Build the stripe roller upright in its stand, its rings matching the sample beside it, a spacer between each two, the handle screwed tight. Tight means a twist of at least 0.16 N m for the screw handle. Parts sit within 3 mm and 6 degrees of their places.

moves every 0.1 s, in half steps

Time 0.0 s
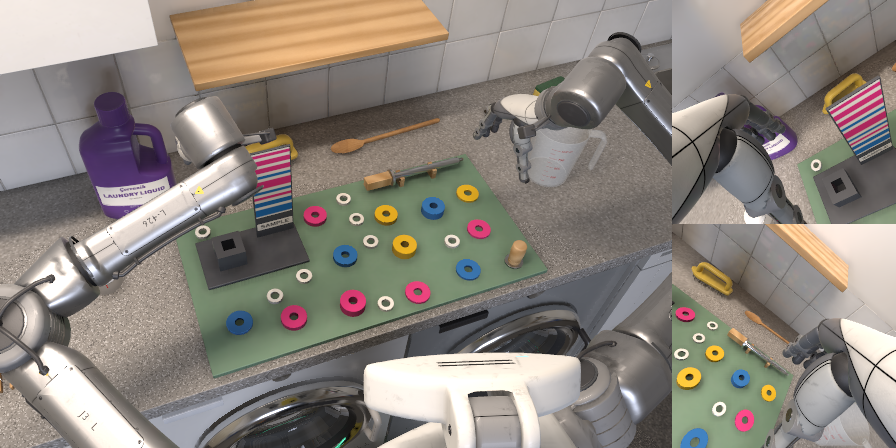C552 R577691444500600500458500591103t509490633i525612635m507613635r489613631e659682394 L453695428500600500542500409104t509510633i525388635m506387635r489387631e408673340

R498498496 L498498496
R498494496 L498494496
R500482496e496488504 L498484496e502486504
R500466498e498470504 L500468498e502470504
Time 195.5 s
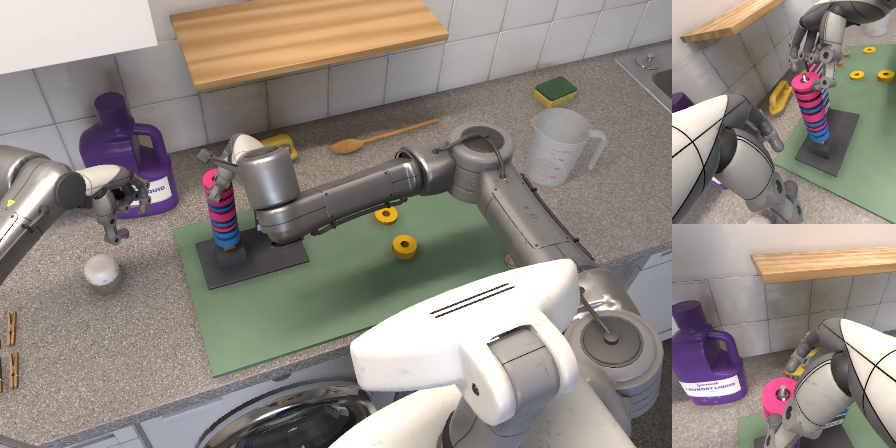C552 R453701435443581515517494598033t514516625i516585625m507547576r489545567e562677423 L422703410525597492468500405023t515477622i517422624m507452580r489456571e388662303

Rm500500505r500499505
Rt500500499
hold
Rm500500501
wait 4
R505498498
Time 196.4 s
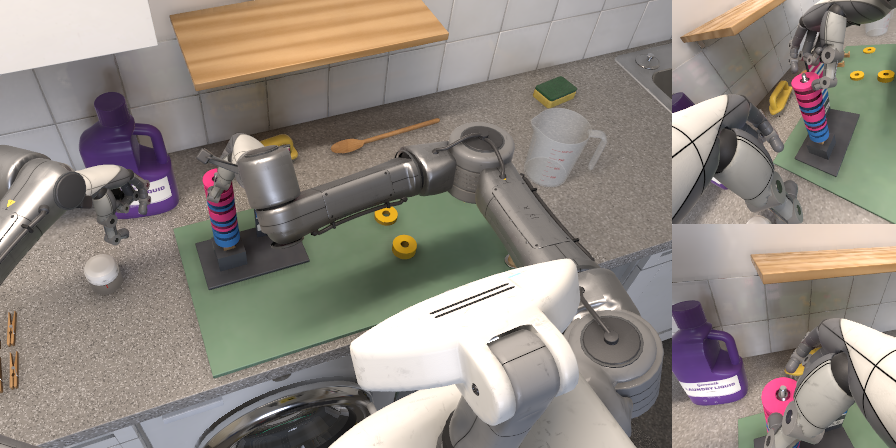C552 R453701435443581515517494598033t514516624i516585625m507547580r489544571e562677423 L422703410525597492468500405023t515477622i517422624m507452580r489456571e388662303

hold
hold
hold
R514480489
R527462480e511476505
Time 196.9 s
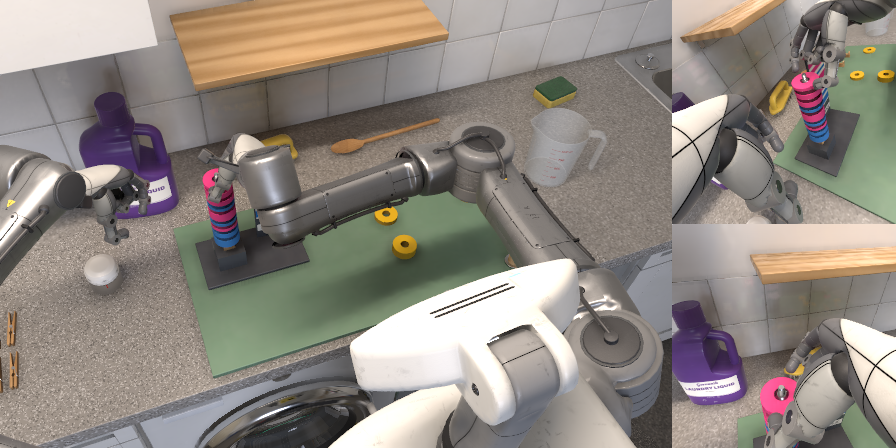C552 R454700434443581515517494598033t514516624i516585625m507547580r489544571e563677423 L422704410525597492468500405023t515477622i517422624m507452580r489456571e388662303

R538446471
R544440468
R540446470
R530460479
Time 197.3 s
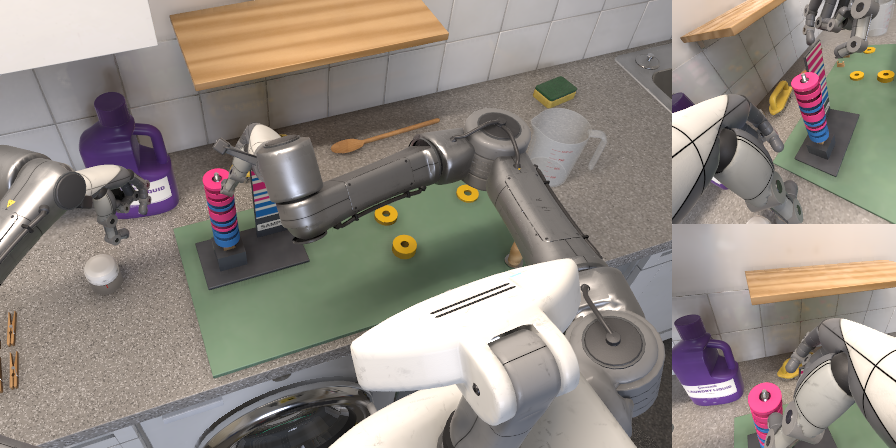C552 R461689429443580515517494598033t514516624i516585625m507547580r489544571e567671425 L423703409525597492468500405023t515477622i517422624m507452580r489456571e388662303

R515480487
R506492496
hold
hold
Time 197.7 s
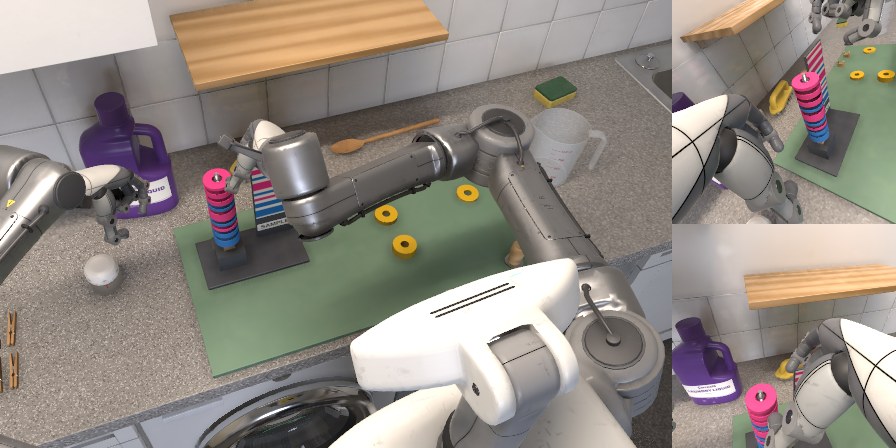C552 R463686427443581515517494598033t514516624i516585625m507547580r489544571e567669425 L422704410525597492468500405023t515477622i517422624m507452580r489456571e388662303

Ri500501501
Rt499498503i500504504m500500505
Rt498491508i503513509m499505523
Rt496482509i504521508m498528545
Rt496478505i506519504m499554547
